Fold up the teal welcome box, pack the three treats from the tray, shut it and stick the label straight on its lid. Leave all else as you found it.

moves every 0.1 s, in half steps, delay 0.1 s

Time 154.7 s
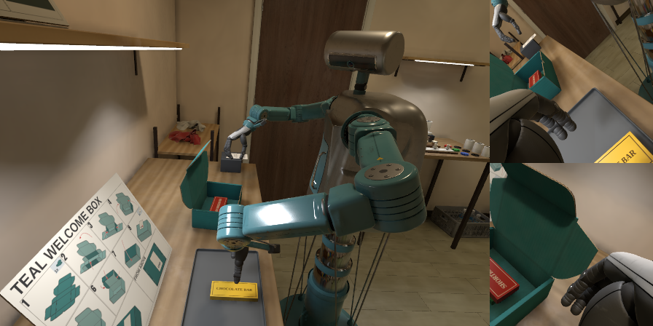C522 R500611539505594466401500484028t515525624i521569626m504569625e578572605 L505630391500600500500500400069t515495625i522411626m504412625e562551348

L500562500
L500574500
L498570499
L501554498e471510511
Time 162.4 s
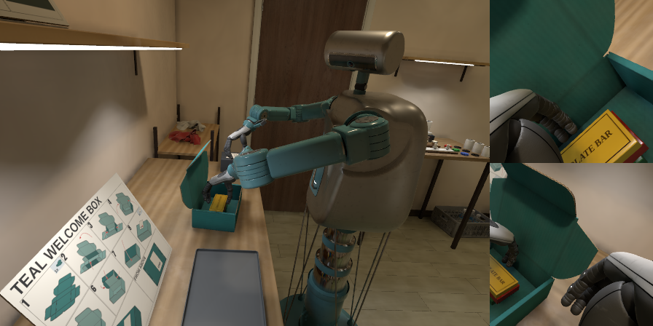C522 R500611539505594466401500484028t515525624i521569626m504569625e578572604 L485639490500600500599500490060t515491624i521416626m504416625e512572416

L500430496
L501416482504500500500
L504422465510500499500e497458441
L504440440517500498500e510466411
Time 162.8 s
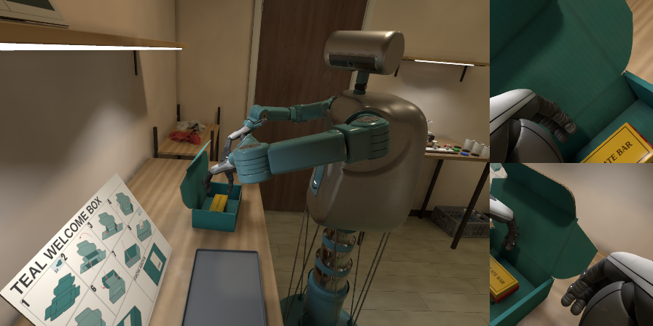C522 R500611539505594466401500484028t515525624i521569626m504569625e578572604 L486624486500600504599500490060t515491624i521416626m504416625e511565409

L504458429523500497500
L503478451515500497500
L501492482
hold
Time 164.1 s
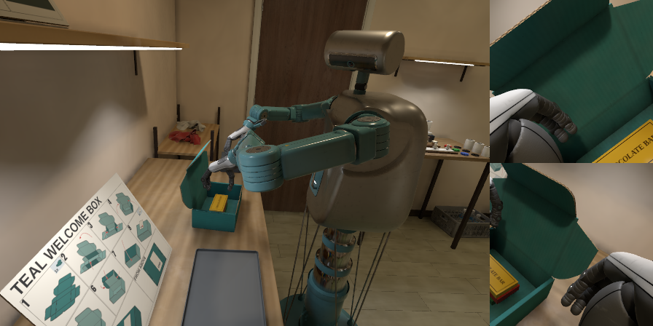C522 R499611539505594465401500485028t515525624i521569626m504569625e578572604 L486618476502599515599500490060t515491624i521416626m504416625e516562390

R449498512464514498500 L485480385539500497500t500488500i500511500m500512500
R449498512466514499500 L486482388540500495500t500489500i500511500m500511500e600476375
R449500517465516501500 L479484405540500495500t500497500i500506500m500505500
R447502516463516500500 L469486422539500497500t500497500i500505500m500503500
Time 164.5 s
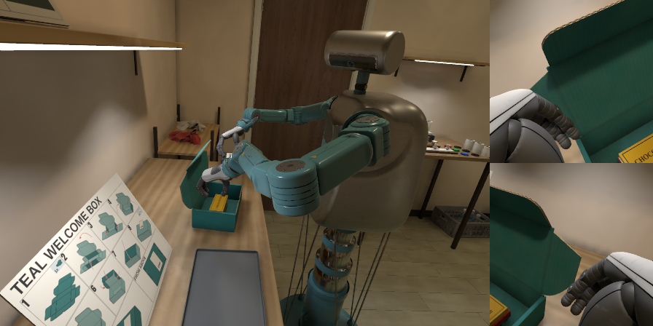C522 R488610540502582443400498495028t515525624i521569626m504569625e577576602 L483614454505591542599499490035t515479625i521428626m504429626e536558363

R448502514464514498500 L458488441539500497500t500501500
R447502511466514499500 L451492458539500497500t500494499i500505499m500503499
R447502504475512499500 L450494471534500497500t500498500i500500499m500501500
R446502497481510501500 L456496480529500498500t500498500i500499500
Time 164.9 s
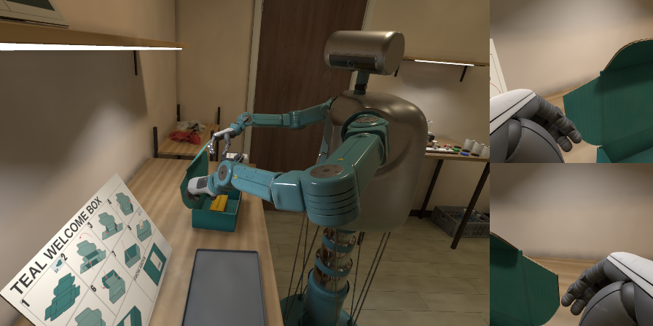C522 R477610543495565424400499506028t515525624i521569626m504569625e572582597 L474611444507576565599500490029t515476624i521433625m504432625e542557358

R448500493484508500500 L458496485524500498500m500499500
R468502495 L442496492524498498500
R487500499497502501500 L430496501526500499500
L450498506519500499500
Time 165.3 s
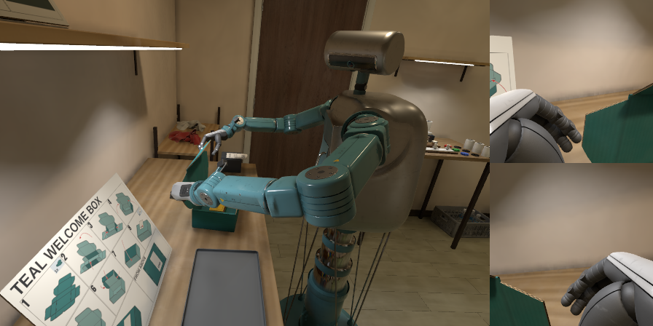C522 R468609541492557418400500510028t515525624i521569626m504569625e567584592 L462610441508562578600500490030t515476624i521431626m504431625e538563362

L482500503
hold
R503500499
hold
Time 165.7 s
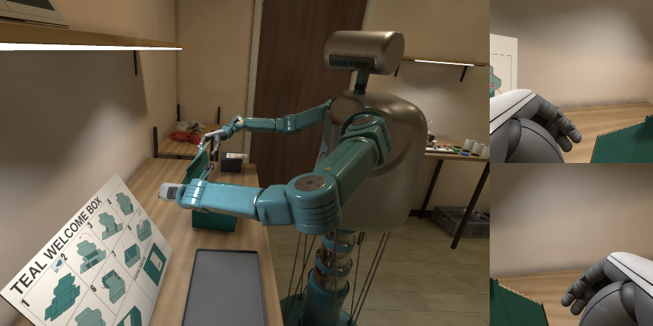C522 R468609542492557418401500510028t515525624i521569626m504569625e567584592 L458609442508557582600500490030t515476624i521431626m504431625e538565363

hold
hold
L501498503
hold
hold
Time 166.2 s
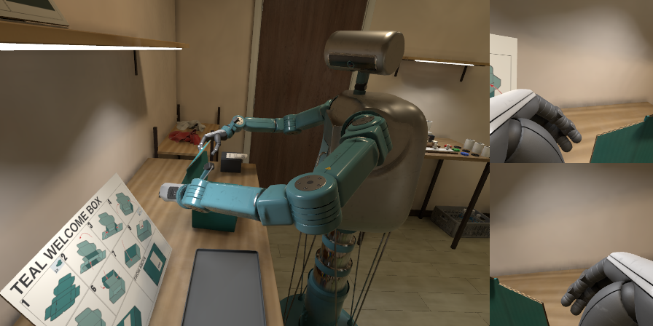C522 R468609541492557418401500510028t515525624i521569626m504569625e567584592 L458609442508557582600500490030t515476624i521431626m504431625e537565363

hold
hold
Le506518501
Le511530502
Le510532503
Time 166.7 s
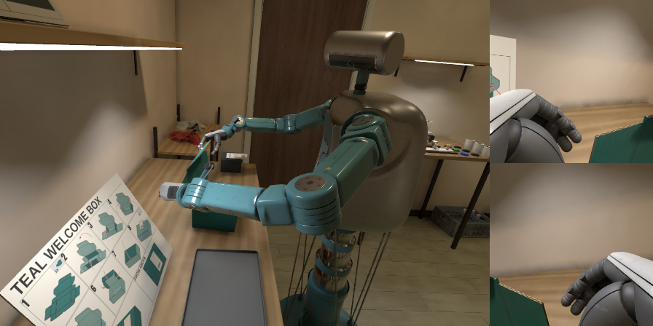C522 R468609542492557418401500510028t515525624i521569626m504569625e567584592 L458609443508557581599500490030t515476624i521431626m504431625e538568364

Le509532505
Le510534506
Le512534507
Le510536510
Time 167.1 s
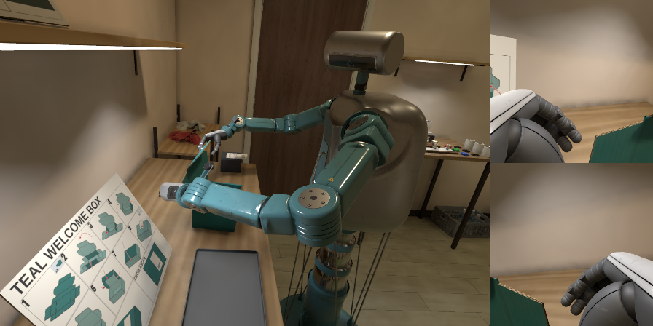C522 R468609542492557418401500510028t515525624i521569626m504569625e567584592 L458609443508557581599500490030t515476624i521431626m504431625e541575365

Le511538513
Rt500501500i500498500 Lt500498500i500502500m500501500e510540515
R498500483t500505500i500494500m500496500 L501502519t500495500i500506500m500505500
R496500459500502500500 L500502544t500495500
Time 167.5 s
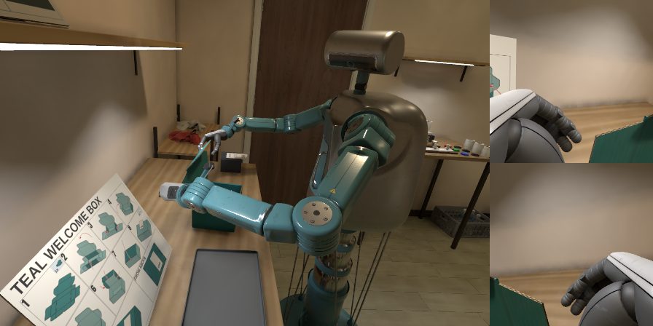C522 R468609541492557418401500510028t515525624i521568626m504569625e567584592 L458609443508557581600500490028t515475624i521432626m504432625e542582368

R493498443500504500500t500505500i500494500m500496500 L498498559t500495500i500506500m500505500
R494500441500504500500t500504500i500494499m500496500e484496491 L499500562t500496500i500506500m500505500
R497500457t500503500i500494499m500496500 L500500544t500496500i500506500m500505500
R499498481500502500500t500503500i500495500m500496500 L501500519t500496500i500506500m500505500
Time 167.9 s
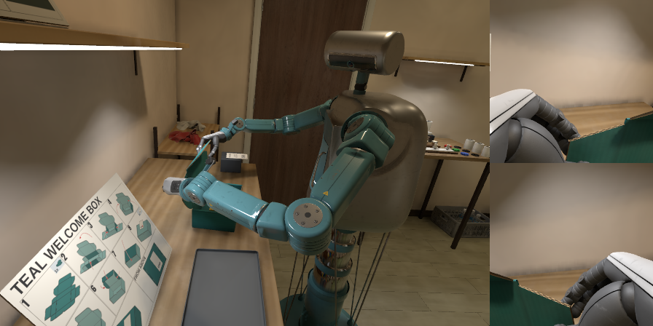C522 R467609530490557419401500512015t515531624i521560625m504563625e564584590 L458609455508557581599500490016t516469624i521439626m504438625e538584372

Rt500504500i500496500m500496500 Lt499496500i500507500m500505500
Rt500504500i500496500m500496500 Lt499495500i500507500m500505500
Rt500504500i500495500m500496500 L500500500t500495500i500506499m500505500
Rt500504500i500496500m500496500 Lt500495500i500504499m500505500
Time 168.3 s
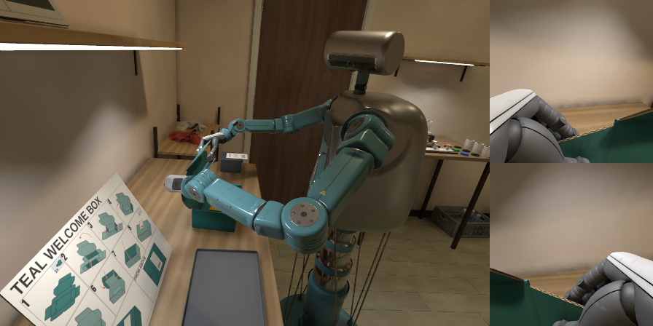C522 R467609529489557419401500513006t515535624i521555625m504559625e564584590 L458609456508557581600500490004t515464625i521446626m504444625e538584372

Rt500504500i500496500m500496500 Lt500499500m500505500
Rt500499500i500499500m500496500 Lt501494498i499506498m500501499
R503502499500510500500t500499500m500495501 L505502499500490500500t501488495i499510496m500501498
R507502500500524500500t500503499i500497499m500501500 L514502499498476499500t502481492i499514494m500503497
